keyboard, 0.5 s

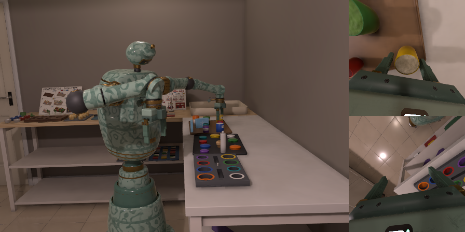R -88 300 1147, 0 100 0, 50 0 87, 110. L 334 448 2218, -1 100 0, 50 0 86, 68. Base. Camera 490, -1 19 98, 100 4 0

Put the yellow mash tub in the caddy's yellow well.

L> x48
